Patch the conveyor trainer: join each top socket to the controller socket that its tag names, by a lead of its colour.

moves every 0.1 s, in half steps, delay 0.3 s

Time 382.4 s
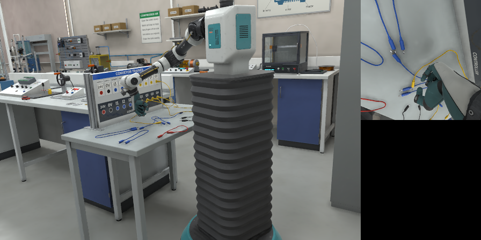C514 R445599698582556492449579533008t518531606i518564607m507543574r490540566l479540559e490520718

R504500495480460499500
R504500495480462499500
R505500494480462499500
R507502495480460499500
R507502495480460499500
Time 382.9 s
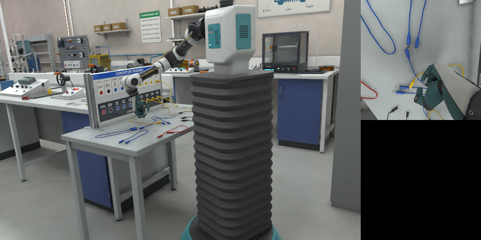C514 R446600698583556510444583501008t518531606i518564607m507543574r490540566l479540559e491521717

R505500497480462499500
R505500497481462498500
R505498497481460498500
R508500496481460498500
R505498497480462499500
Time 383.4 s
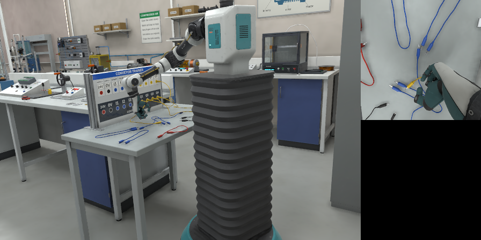C514 R447601698577558527450581470008t518531606i518564607m507543574r490540566l479540559e491521717

R507498498480462499500
R505498497480460499500
R508498496480460496500
R507498495480462496500
R508496496480462496500
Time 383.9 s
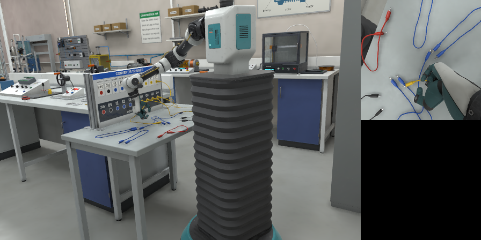C514 R447602698567562540465575443008t518531606i518564607m507543574r490540566l479540559e491521718

R508494496480462496500
R507494498478462495500
R505494497477464494500
R505496497475464496500
R507496498474466494500
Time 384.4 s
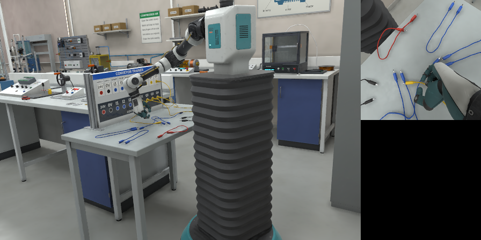C514 R448602698554568549488564424008t518531606i518564607m507543574r490540566l479540559e491521718

R506496499472468493500
R504496501469472493500
R503502503467476494500
R503510505462486493500
R504518508459496493500
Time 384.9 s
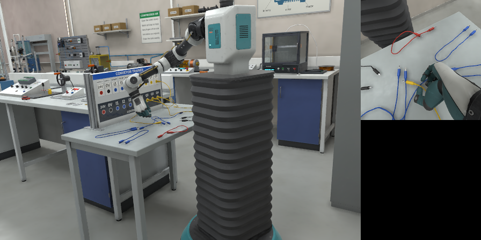C514 R449602698543576548515547413008t518531606i518564607m507543574r490540566l479540559e490521717

R502520507459506493500
R502518507463512495500
R505514504468516495500
R505510504477514497500
R504504501487510497500
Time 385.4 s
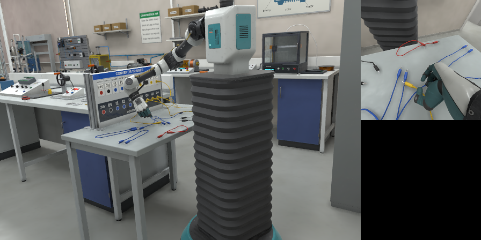C514 R449606699544586527525517405008t518531606i518564607m507543574r490540566l479540559e489524714

hold
hold
hold
R513506503
R525518504
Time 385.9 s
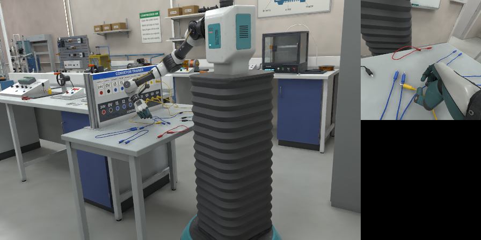C514 R450609699548588507517499401008t518531606i518564607m507543574r490540566l479540559e488527711

R535530508500502500500
R533536506
R529538505
R522534502
R514526501
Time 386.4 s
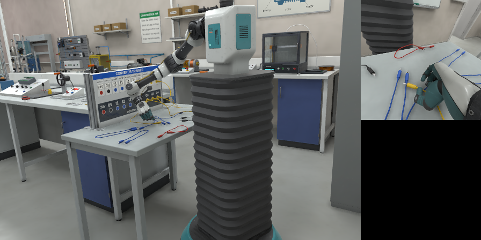C514 R454613701548587507516499401008t518531606i518564607m507543574r490540566l479540559e489528712

R510516500
R505508497
hold
hold
Rt499504501i500496501
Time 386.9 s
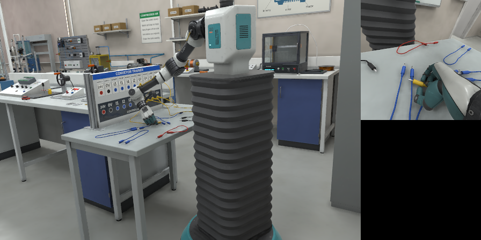C514 R458620702548588507516499401008t518531606i518564607m507543574r490540566l479540559e491533709

hold
Ri500496501
Rt499503500i500495500
hold
Rt499502500i501495500
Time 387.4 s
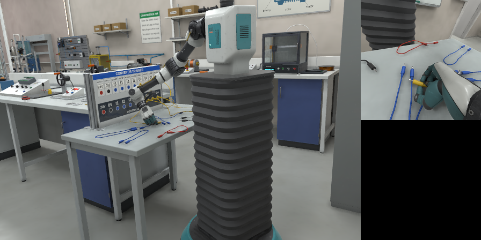C514 R458620702548588507516499401004t519533606i518561608m507543574r490540566l479540559e491533709

Rt499501499i500498499
Rt499506497i501493497m500500497r500500498l500500498
Rt500511494i502489494r500500497
Rt500512494m500500497l501500497
Ri502489495m500500497r500500497
